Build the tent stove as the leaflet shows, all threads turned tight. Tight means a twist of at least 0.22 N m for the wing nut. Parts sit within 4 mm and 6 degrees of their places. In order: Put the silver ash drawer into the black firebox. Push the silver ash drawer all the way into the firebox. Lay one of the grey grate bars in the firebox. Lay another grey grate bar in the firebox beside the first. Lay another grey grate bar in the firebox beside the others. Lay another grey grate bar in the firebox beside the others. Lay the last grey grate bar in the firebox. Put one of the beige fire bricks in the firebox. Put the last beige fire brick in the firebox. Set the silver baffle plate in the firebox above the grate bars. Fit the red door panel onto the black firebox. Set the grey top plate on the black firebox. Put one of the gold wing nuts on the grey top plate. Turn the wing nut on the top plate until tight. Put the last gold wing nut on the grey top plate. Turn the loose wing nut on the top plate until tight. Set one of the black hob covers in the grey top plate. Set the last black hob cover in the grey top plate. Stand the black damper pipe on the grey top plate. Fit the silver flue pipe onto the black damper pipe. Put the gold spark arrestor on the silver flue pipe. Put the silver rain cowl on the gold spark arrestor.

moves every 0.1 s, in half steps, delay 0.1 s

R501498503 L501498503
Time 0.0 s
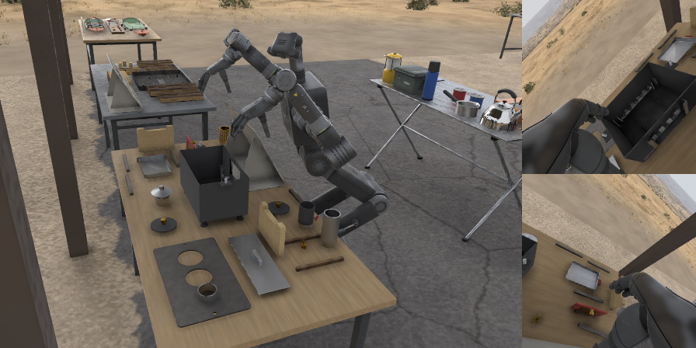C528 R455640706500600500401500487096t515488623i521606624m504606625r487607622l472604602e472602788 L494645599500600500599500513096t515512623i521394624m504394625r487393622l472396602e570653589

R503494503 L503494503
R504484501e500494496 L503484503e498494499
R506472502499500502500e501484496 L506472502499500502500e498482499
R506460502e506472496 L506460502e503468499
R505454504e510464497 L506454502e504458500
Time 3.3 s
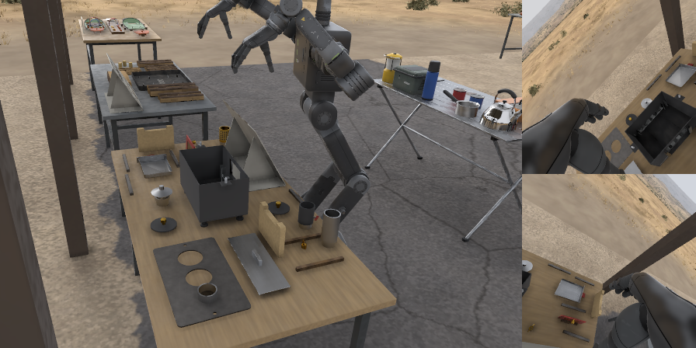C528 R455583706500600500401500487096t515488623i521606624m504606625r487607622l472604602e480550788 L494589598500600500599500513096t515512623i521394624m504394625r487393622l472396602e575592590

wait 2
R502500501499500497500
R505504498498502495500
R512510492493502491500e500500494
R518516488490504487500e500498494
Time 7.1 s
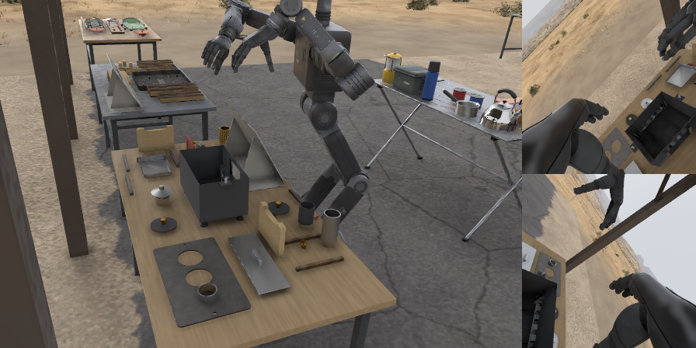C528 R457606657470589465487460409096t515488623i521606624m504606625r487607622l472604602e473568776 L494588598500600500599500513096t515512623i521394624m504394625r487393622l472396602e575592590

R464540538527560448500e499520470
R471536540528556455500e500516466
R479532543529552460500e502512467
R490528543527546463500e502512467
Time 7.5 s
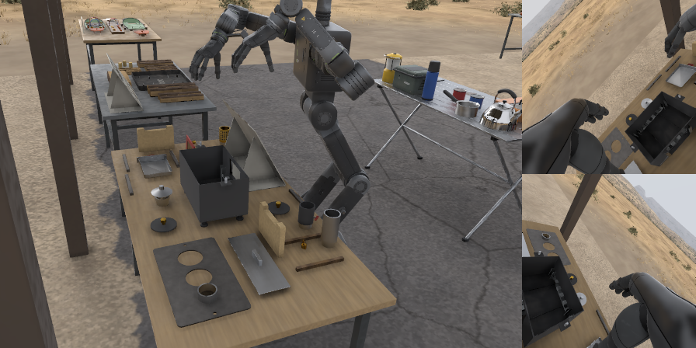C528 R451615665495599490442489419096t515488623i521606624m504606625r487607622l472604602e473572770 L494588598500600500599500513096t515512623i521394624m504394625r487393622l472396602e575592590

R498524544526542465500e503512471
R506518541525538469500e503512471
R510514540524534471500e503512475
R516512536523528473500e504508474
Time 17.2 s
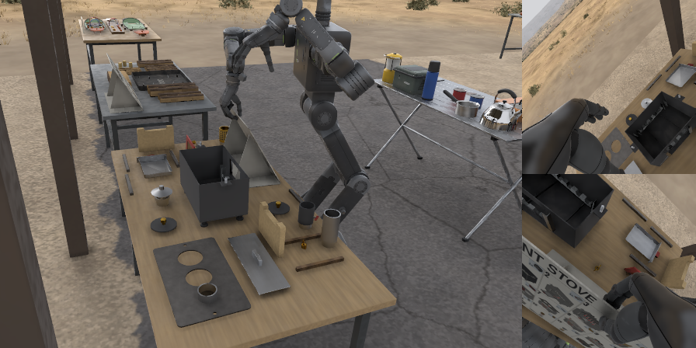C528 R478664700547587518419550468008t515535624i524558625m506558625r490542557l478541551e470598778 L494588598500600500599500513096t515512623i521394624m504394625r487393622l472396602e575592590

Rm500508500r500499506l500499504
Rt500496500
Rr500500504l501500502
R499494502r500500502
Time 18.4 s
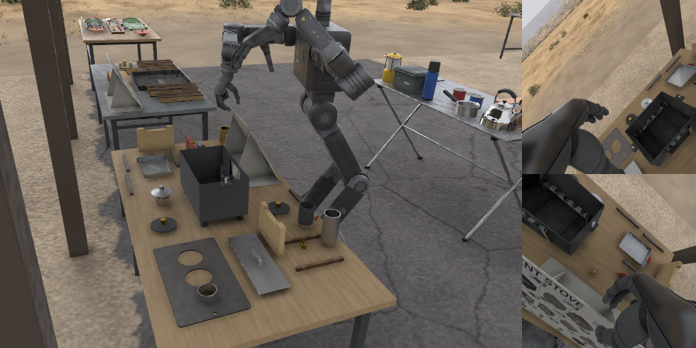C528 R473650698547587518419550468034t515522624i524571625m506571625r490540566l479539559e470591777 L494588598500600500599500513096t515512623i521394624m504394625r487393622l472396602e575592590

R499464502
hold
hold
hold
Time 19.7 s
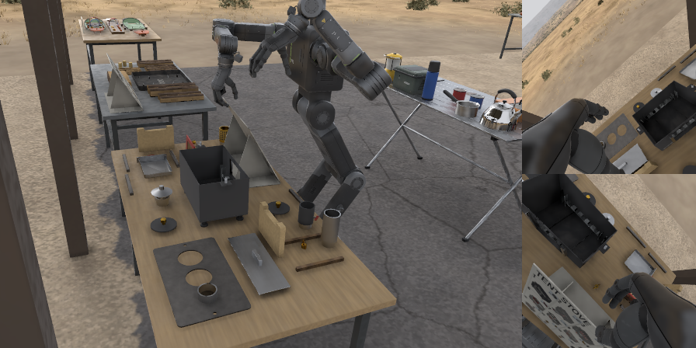C528 R472642681543587526426550455034t515522624i524571625m506571625r490540566l479539559e456586759 L510588587500600500595500530096t515512623i521394624m504394625r487393622l472396602e591592592

B523503580
B524503583
B524503583
B523502580
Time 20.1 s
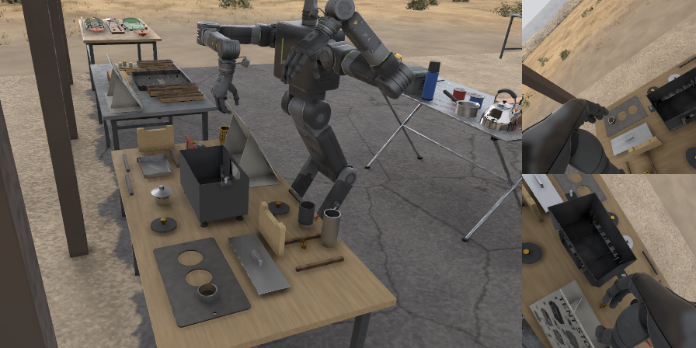C528 R475642659536587535438550440034t515522624i524571625m506571625r490540566l479539559e443586732 L534588577499600500586500551096t515512623i521394624m504394625r487393622l472396602e611592599

B522502576
B520502571
B518502564
B515501555
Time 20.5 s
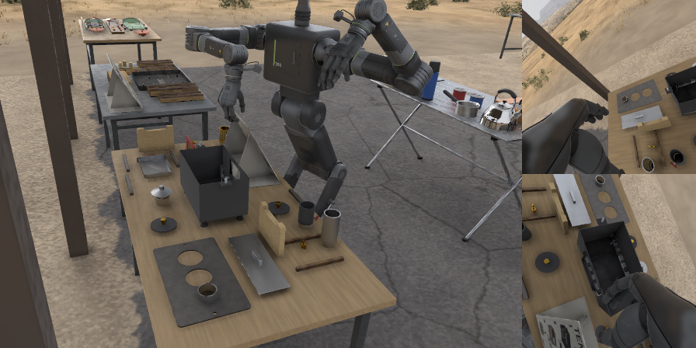C528 R483643639528587542453550427034t515522624i524571625m506571625r490540566l479539559e436586703 L559589572499600500573500568096t515512623i521394624m504394625r487393622l472396602e629592611

B513501546
B510501534
B507501522
hold
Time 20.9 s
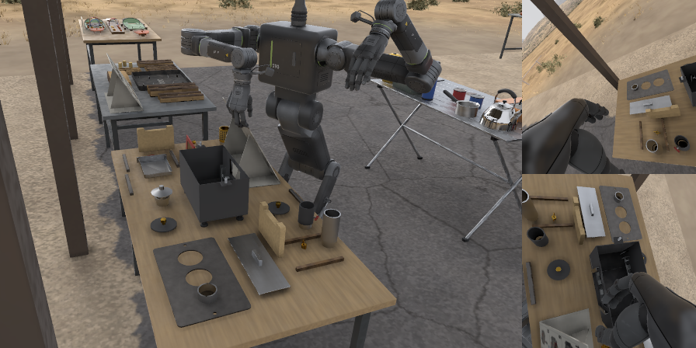C528 R491642628522587545463550422034t515522624i524571625m506571625r490540566l479539559e435586685 L575589571499600500563500578096t515512623i521394624m504394625r487393622l472396602e639592620

hold
hold
hold
hold
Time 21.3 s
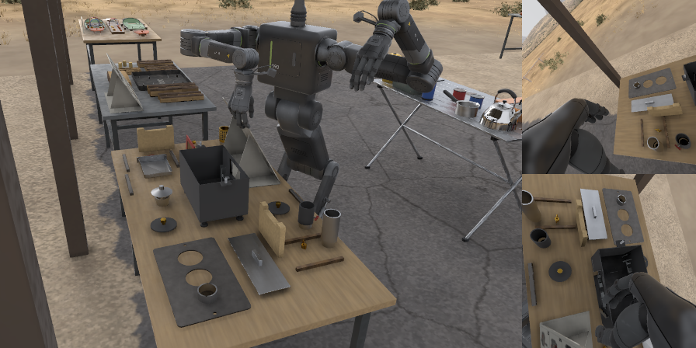C528 R492642627521587545464550421034t515522624i524571625m506571625r490540566l479539559e435586682 L577588572499600500562500579096t515512623i521394624m504394625r487393622l472396602e640592621

hold
R471508525498498499500t500495500i500505500m500505500 L472514500500514500500
R441518548496496500500 L446530501500526500500
R416530566494492500500 L425540501500536500500
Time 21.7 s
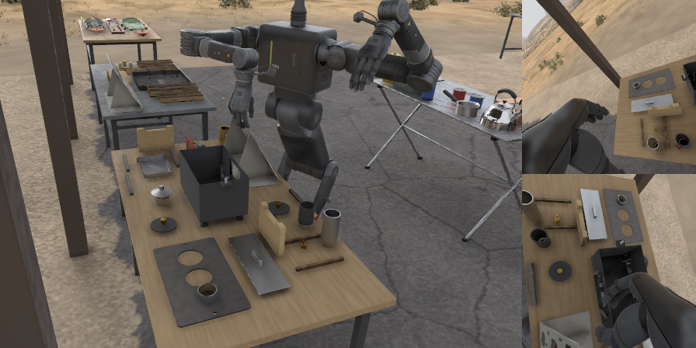C528 R491643628521587545465550421036t515521624i524573625m506573625r490540566l479539559e433586684 L575589571499600500564500577096t515512623i521394624m504394625r487393622l472396602e640592621

R412534571489488500500 L418542502500540500500
R414538572487484499500e436518598 L418544500500542500500
R418538569487484501500 L422546497500540500500
R418540567487482501500 L422546496499540502500
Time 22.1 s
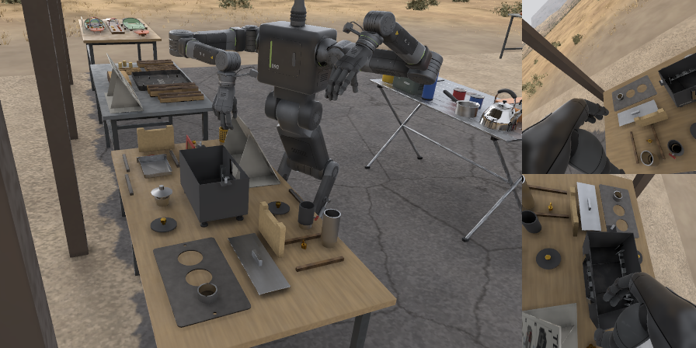C528 R474650640518590541471544415044t515517624i524576625m506576625r490540566l479539559e419591701 L560598571500600501581499558096t515512623i521394624m504394625r487393622l472396602e639585620

R418544569485482501500 L420546497499540502500
R415544570485480501500 L417546498499542502500
R415544570485480501500 L419544499497540501500
R416546568485480501500e484512625 L423544498499540502500
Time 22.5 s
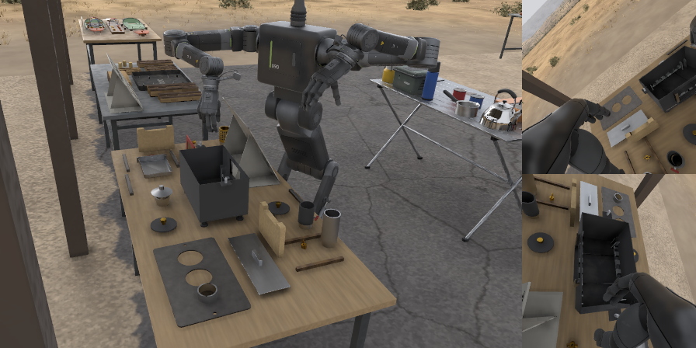C528 R458658653513593534481536408044t515517624i524576625m506576625r490540566l479539559e410595724 L545607570501600501594499534096t515512623i521394624m504394625r487393622l472396602e633572616

R416548566483480500500 L432538499499534502500
R419546565483480500500 L455524500499522502500
R418546569482480502500
R418550569482480502500
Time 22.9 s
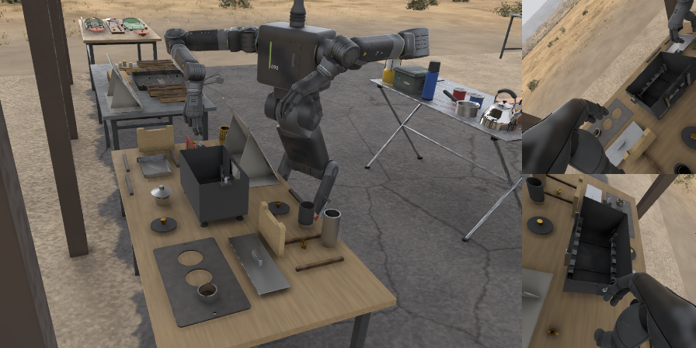C528 R441668665509597525495525403044t515517624i524576625m506576625r490540566l479539559e408598748 L532615569501600500599499512096t515512623i521394624m504394625r487393622l472396602e622565610

R418550567482480502500
R416552566483480500500 L501498503500500500500
R418550562485480501500e519496561
R415554564485480501500e517498545
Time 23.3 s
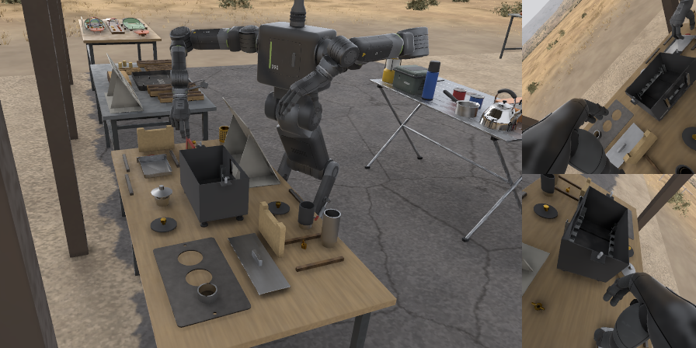C528 R425678677506599514507514401044t515517624i524576625m506576625r490540566l479539559e412599767 L532615569500600500599500512096t515512623i521394624m504394625r487393622l472396602e622565610

R416554562484480502500
R417556564484480502500
R418554562484480502500
R420554561485482501500
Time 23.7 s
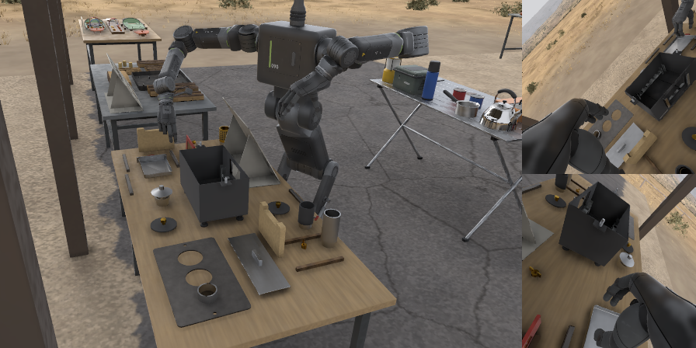C528 R408689689504600505520504402044t515517624i524576625m506576625r490540566l479539559e415600774 L532615569500600500599500511096t515512623i521394624m504394625r487393622l472396602e622565610

R419556559485482501500
R420558557487484501500
R421556555489484502500
R425554550490486503500
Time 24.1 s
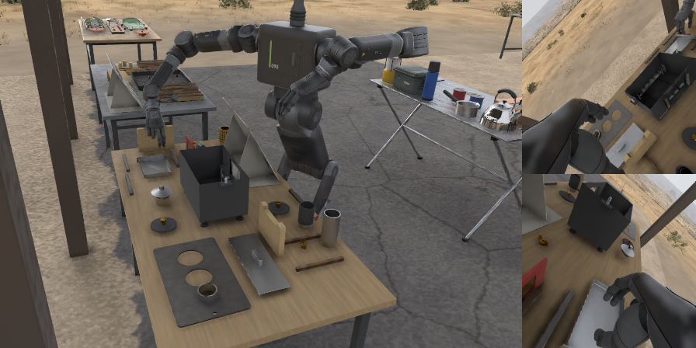C528 R392700700504600496531495405044t515517624i524576625m506576625r490540566l479539559e416607774 L532615569500600500599500511096t515512623i521394624m504394625r487393622l472396602e622565610

R436546544493490502500e504562461
R461530528495494502500e506546474
hold
hold
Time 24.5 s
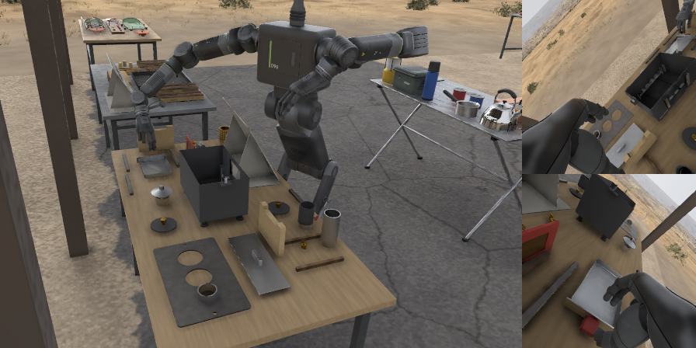C528 R380709708505599490538489408044t515517624i524576625m506576625r490540566l479539559e416618767 L531615569500600500599500511096t515512623i521394624m504394625r487393622l472396602e622565610

R500496500
hold
hold
hold
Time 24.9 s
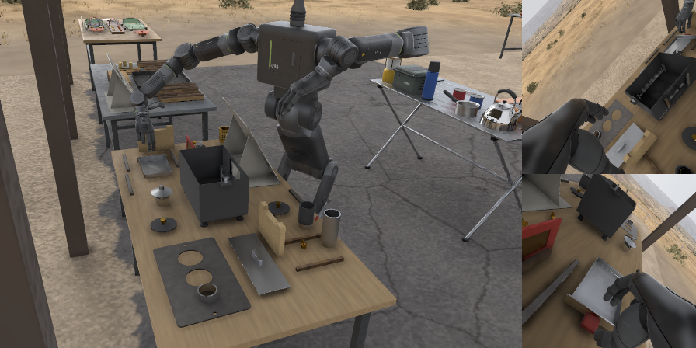C528 R379709708504599490538489408044t515517624i524576625m506576625r490540566l479539559e416618767 L532615569500600500599500511096t515512623i521394624m504394625r487393622l472396602e622565610

R501498498 L503496499
hold
hold
L502498501
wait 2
R502510501
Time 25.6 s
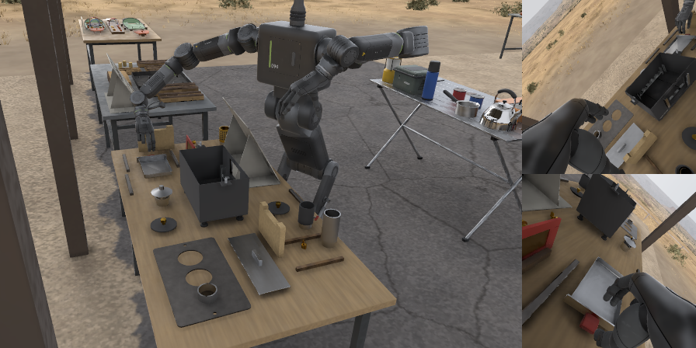C528 R379709708504599490538489408044t515517624i524576625m506576625r490540566l479539559e416618767 L532615569500600500599500511096t515512623i521394624m504394625r487393622l472396602e622565610

R503522503
R503534503501502498500e510532487
R503536503e512538485
R502536501e512538481
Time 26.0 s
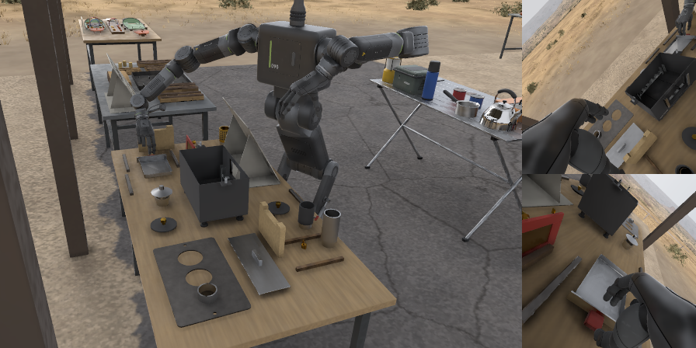C528 R380714708504599490537489408044t515517624i524576625m506576625r490540566l479539559e417621765 L532615569500600500599500511096t515512623i521394624m504394625r487393622l472396602e622565610

R502532501e510532480
R500526500e509528482
R502522501
L502498501
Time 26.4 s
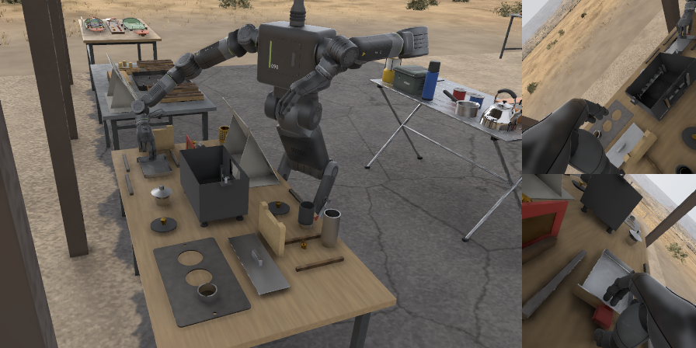C528 R380720709505599490537489408044t515517624i524576625m506576625r490540566l479539559e419628761 L532615569500600500599500511096t515512623i521394624m504394625r487393622l472396602e622565610

hold
R499498502
hold
hold
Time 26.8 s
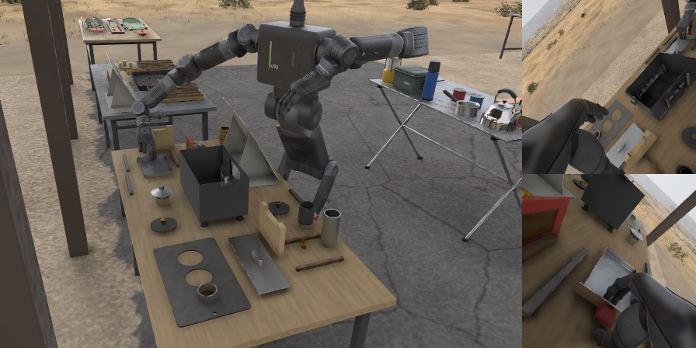C528 R380721709505599490537489408044t515517624i524576625m506576625r490540566l479539559e420629760 L532615569500600500599500511096t515512623i521394624m504394625r487393622l472396602e622565610

Rt500506500i500495500m500495500
hold
Rt500506500i500496500m500495500
Rt500504500i500496500m500495500
Rt500504500i500495500m500499500
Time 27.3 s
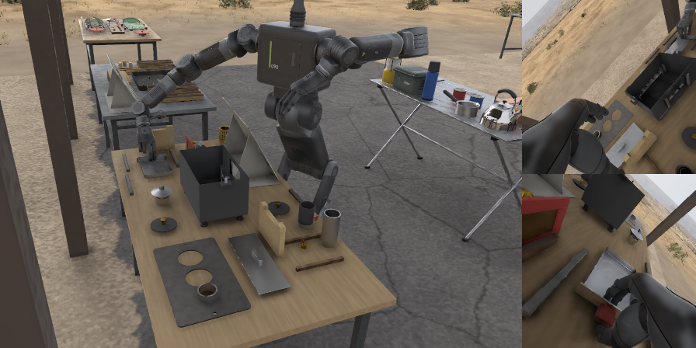C528 R380721709505599490537489408034t515523624i524572625m506572626r490540566l479539559e420629760 L532615569500600500599500511096t515512623i521394624m504394625r487393622l472396602e622565610

Rt500504500i500501500
Rt500505499i499498500m500496499
Rt502517495i499491498m499490497r500500498l500500498
Rt503527490i498484496m499484494r500500497l501500497
Rt503530488i498484495m499484493r500500497
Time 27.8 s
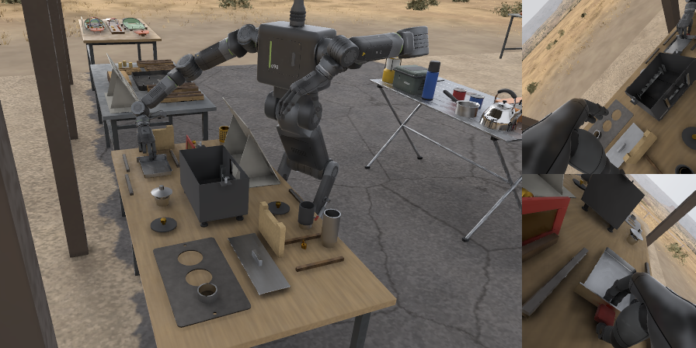C528 R380721709505599490537489408028t515527624i524570625m506569626r490540566l479539559e420629760 L532615569500600500599500511096t515512623i521394624m504394625r487393622l472396602e622565610

R501496498t503531488i498483495m500483493r500500497l501501497
R501494498r500500497
R500490500r500500497l500500498
R502484501r500500497l500500498e503496514
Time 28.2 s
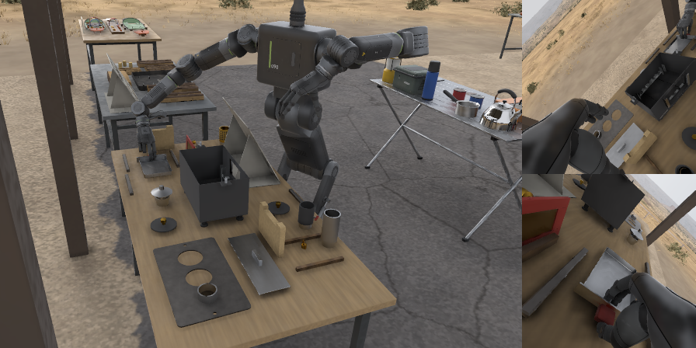C528 R380721709505599491537490408026t515527624i524568625m507569625r490540561l479540555e420629760 L532615569500600500599500511096t515512623i521394624m504394625r487393622l472396602e622565610

R502474501e502490522
R502462501r500501497l500501498
R500448500
R500438500
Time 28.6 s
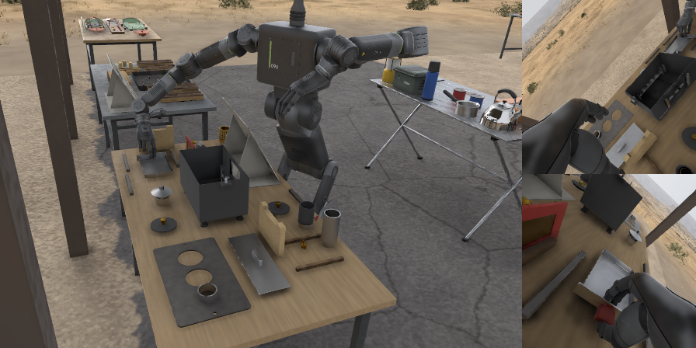C528 R380718709504600491537490408026t515528624i524569626m507569626r491540558l479540553e420627764 L532615569500600500599500511096t515512623i521394624m504394625r487393622l472396602e622565610

R501438498t504529489m498481493r499501499l500501499
R503444499
R503460499
R502476501m499482492r500502499
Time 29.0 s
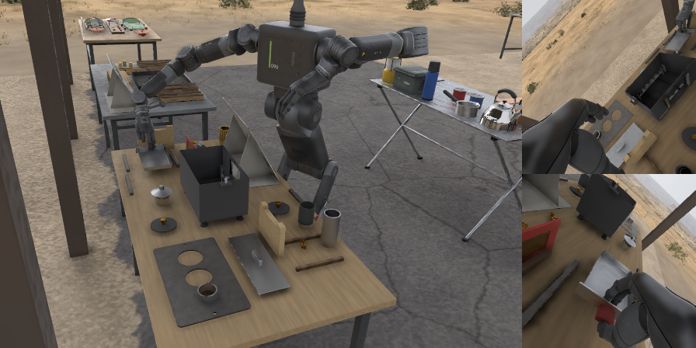C528 R380707709504600491537491408026t515528624i524569626m506569626r490541557l478541551e418620770 L532615569500600500599500511096t515512623i521394624m504394625r487393622l472396602e622565610

hold
R500494500496500499500
hold
R502496501
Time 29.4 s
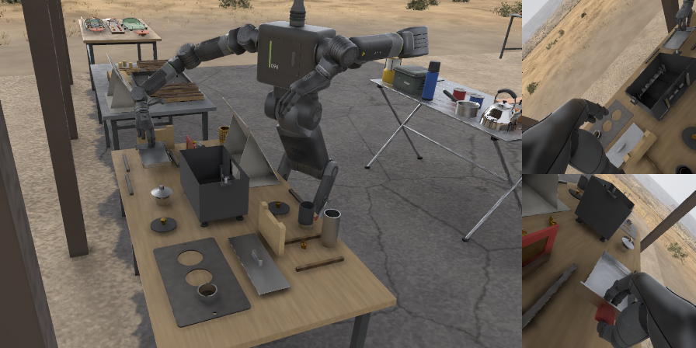C528 R380705709504600491537490408026t515528624i524569626m506569626r490543556l478542551e418619771 L532615569500600500599500511096t515512623i521394624m504394625r487393622l472396602e622565610

R502490501
R502464501
R500432500
R500400500
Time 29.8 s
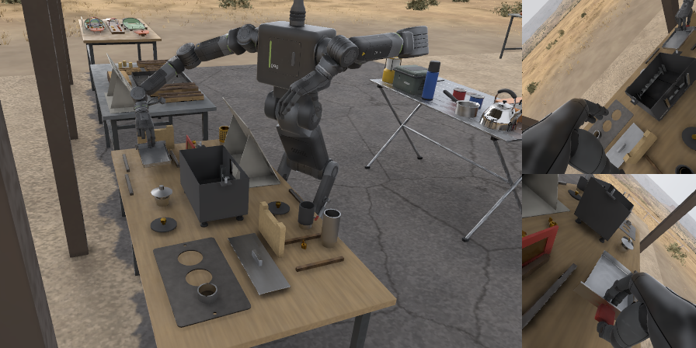C528 R380703709505599491537490408026t515528624i524570626m506569626r490543556l478542551e418618772 L532615569500600500599500511096t515512623i521394624m504394625r487393622l472396602e622565610

R503382499
R503374499
R503372499
R502374501
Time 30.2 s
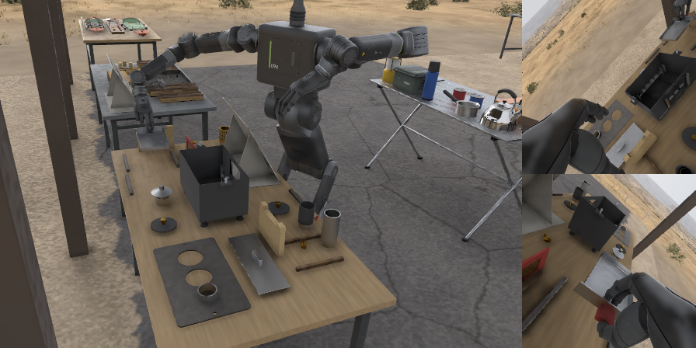C528 R379683709504600491537490408026t515528624i524570626m506569626r490543556l478542551e418606780 L532615569500600500599500511096t515512623i521394624m504394625r487393622l472396602e622565610

R501374498
R501374498
R503374499t502529489i498482494m500481491
R502374501
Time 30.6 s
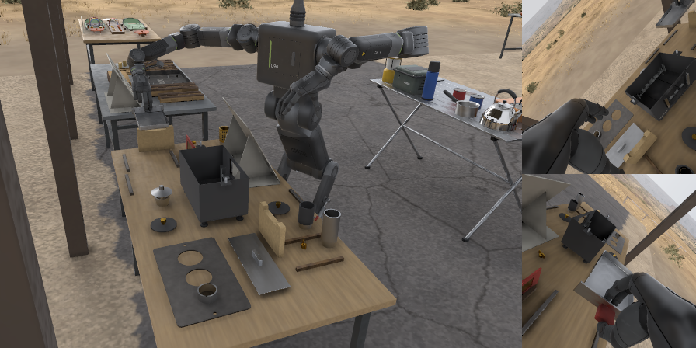C528 R379659708504599491537490408026t515528624i524570626m506569626r490543556l478542551e420597785 L532615569500600500599500511096t515512623i521394624m504394625r487393622l472396602e622565610

R500376500
R501390498
R501410498
R503442499
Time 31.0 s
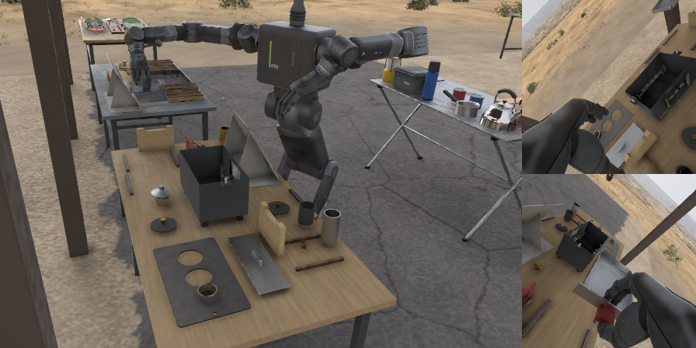C528 R379637709504599491537490408026t514528624i524569625m507569626r490543556l478542551e421593787 L532615569500600500599500511096t515512623i521394624m504394625r487393622l472396602e622565610

hold
hold
hold
hold
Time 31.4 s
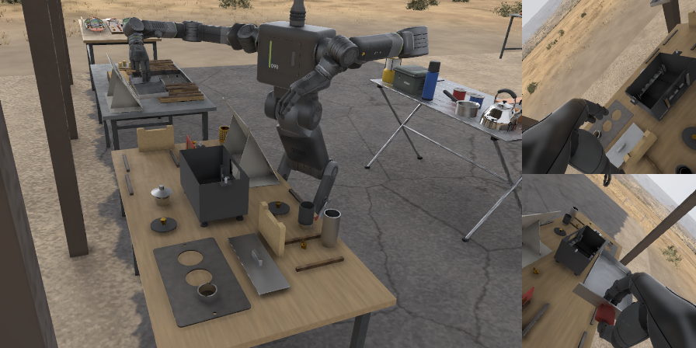C528 R380630709504599491537490408026t514528624i524569625m507569626r490543556l478542551e420593786 L532615569500600500599500511096t515512623i521394624m504394625r487393622l472396602e622565610

Rt504528489
R503496497
hold
hold
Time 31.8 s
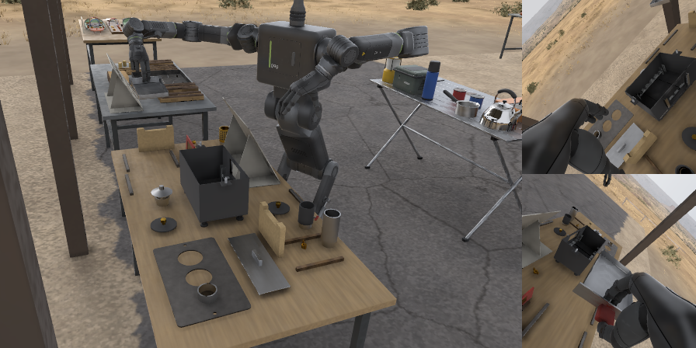C528 R380630708504599491537490408026t515528624i524569625m507569626r490543556l478542551e420593786 L532615569500600500599500511096t515512623i521394624m504394625r487393622l472396602e622565610

hold
hold
B496504500
B489512500
B481522500
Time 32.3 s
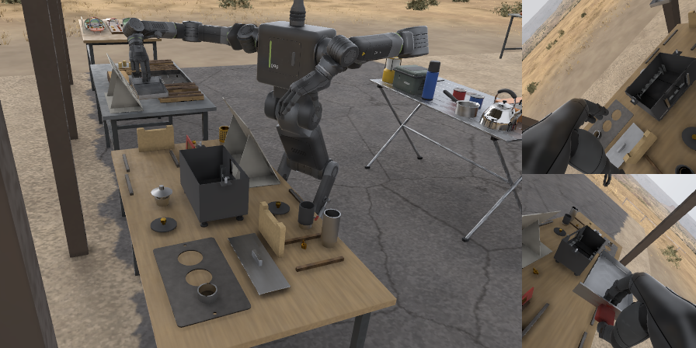C528 R380631708505599491537490408026t515528624i524569625m507569626r490543556l478542551e421593786 L532615569501600500599499511096t515512623i521394624m504394625r487393622l472396602e622565610

B473530501
B467537501
B461544501
B457548500
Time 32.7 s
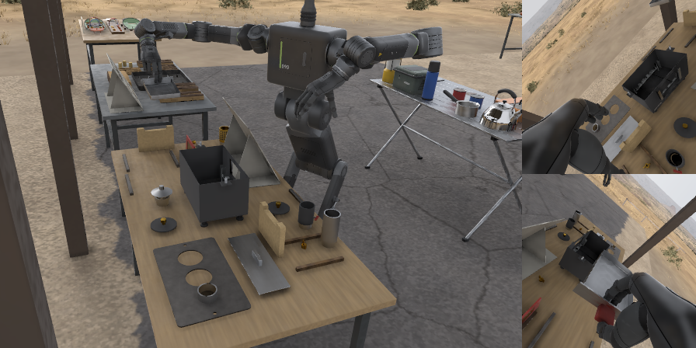C528 R395630709505599491537490408026t515528624i524569625m507569626r490543556l478542551e436592788 L547615570500600500599500512096t515512623i521394624m504394625r487393622l472396602e638566611

B455550501
B454551501
B455552501
B457549500
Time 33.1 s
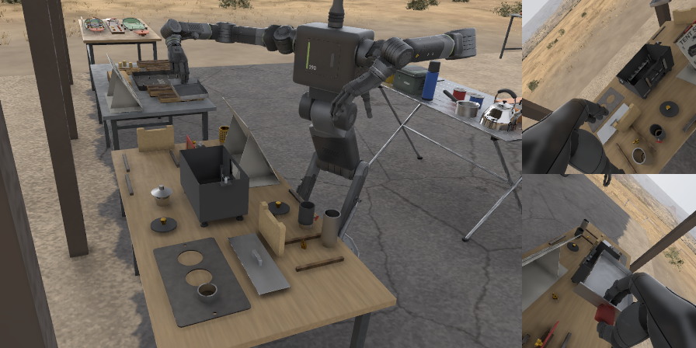C528 R423630710504599491538490408026t515528624i524569625m507569626r490543556l478542551e463593789 L575615572500600500599500512096t515512623i521394624m504394625r487393622l472396602e665565613

B459545501
B463540501
B470534501
B478526500
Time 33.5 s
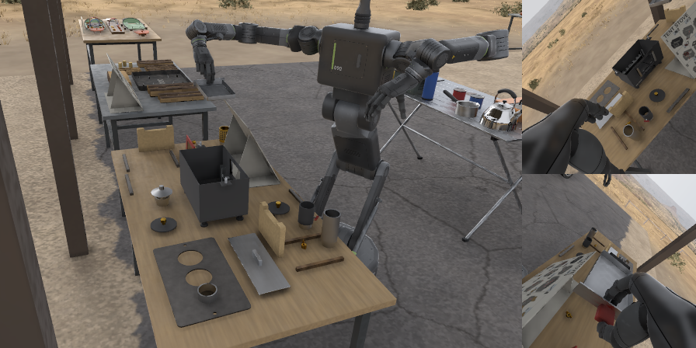C528 R449630712504599491538490408026t515528624i524569625m507569626r490543556l478542551e488593790 L602615574500600500599500512096t515512623i521394624m504394625r487393622l472396602e691565615

B485517500
B492508500
hold
hold
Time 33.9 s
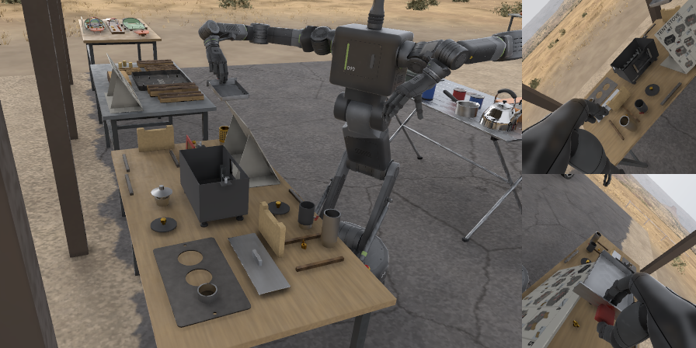C528 R460630712504599491538490408026t515528624i524569625m507569626r490543556l478542551e499593791 L613615574500600500599500512096t515512623i521394624m504394625r487393622l472396602e701565615

hold
hold
hold
R504510474500514500500
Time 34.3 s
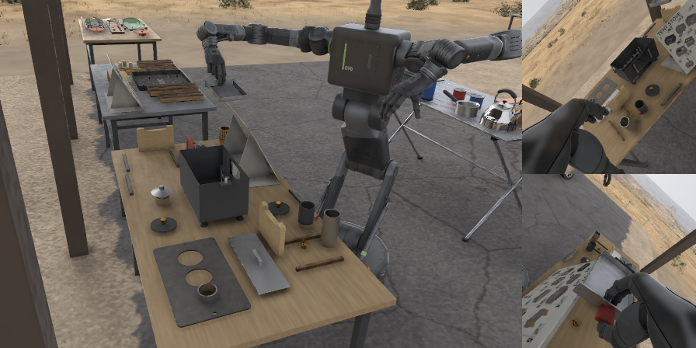C528 R458631713505599491538490408026t515528624i524569625m507569626r490543556l478542551e499593791 L611615575501600500599499512096t515512623i521394624m504394625r487393622l472396602e701565616

R499530448501526498500
R500546427501536496500
R504544422503538497500t504528490m499481490
R518538419503540499500
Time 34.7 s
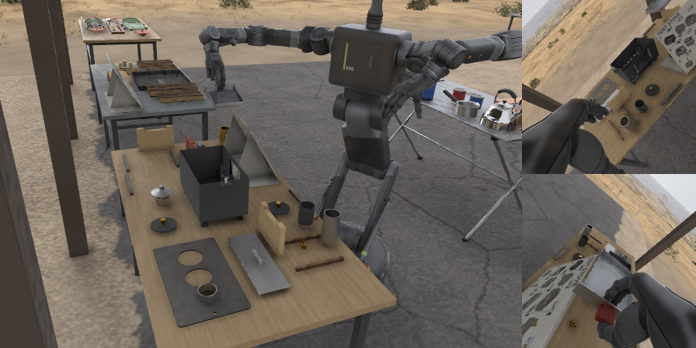C528 R458636705504600492524491403026t515528624i524569625m507569626r490543556l478542551e497595789 L612615575500600500599500512096t515512623i521394624m504394625r487393622l472396602e701565616

R533530416503540499500
R552522415503540499500
R565514416503540499500
R577506418501538498500
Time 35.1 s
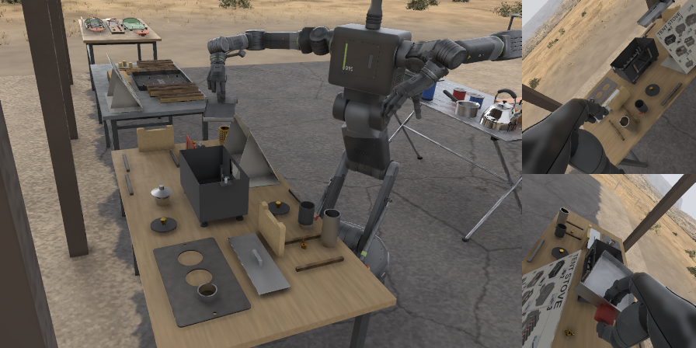C528 R464643689504600495498495400026t516527624i524569625m507568625r490543556l478542551e495599784 L611615574500600500599500512096t515512623i521394624m504394625r487393622l472396602e701565616

R587500420501536498500
R595494427501532498500
R599492433500530500500
R601490438500528500500
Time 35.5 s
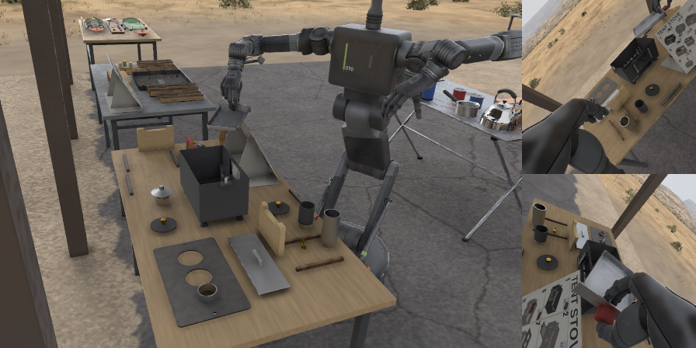C528 R480645674504600497474498403026t516527624i524569625m507568625r490543556l478542551e493604776 L612615574500600500599500512096t515512623i521394624m504394625r487393622l472396602e701565616

R603490444500526500500e486528426
R606490447500526500500e488526409
R605492451500524500500
R606496453501524498500
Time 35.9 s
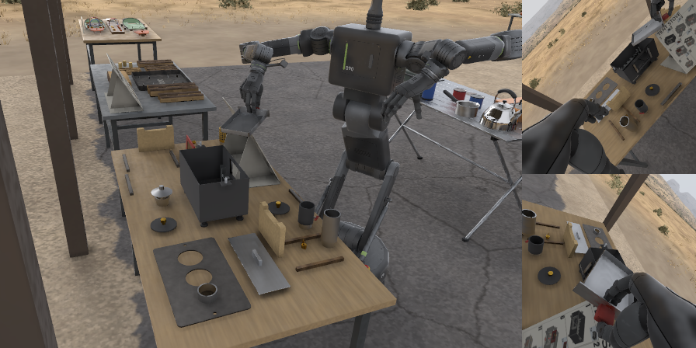C528 R499644662503600498458500409026t516527624i524569625m507568625r490543556l478542551e490610761 L612615574500600500599500512096t515512623i521394624m504394625r487393622l472396602e701565616

R608502454501524498500
R607514456500526500500
R603526456500526500500
R593546459503530499500
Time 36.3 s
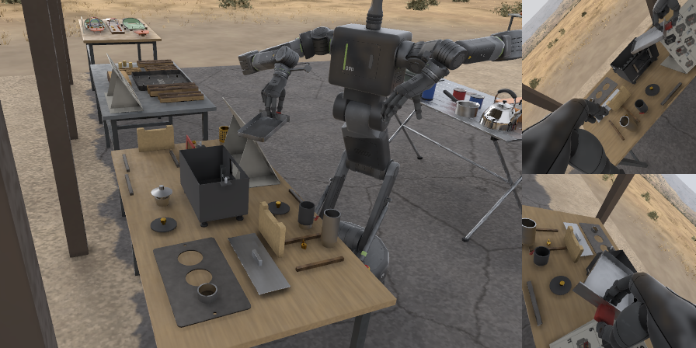C528 R520645653504600499443502418026t516527624i524569625m507568625r490543556l478542551e492617740 L612615574500600500599500512096t515512623i521394624m504394625r487393622l472396602e701565616

R577566461503532499500
R553586469502532501500e549552433
R532600474502532501500e545550455
R508606479502530501500e538548478
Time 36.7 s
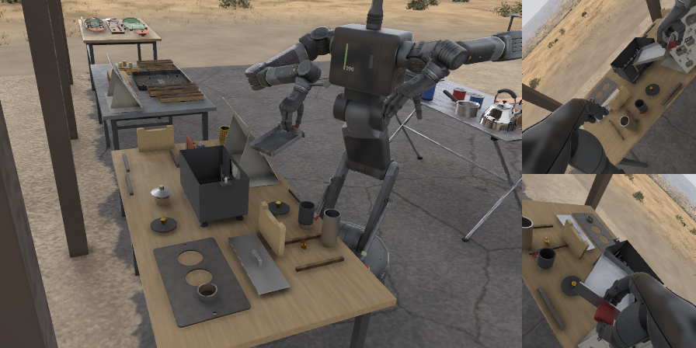C528 R536658645505600501428505431026t516527624i524569625m507568625r490543556l478542551e501628721 L612615574500600500599500512096t515512623i521394624m504394625r487393622l472396602e701565616

R491608484503528499500e536546490
R477608487500526500500e530540501
R470604488500526500500
R467596491500522500500
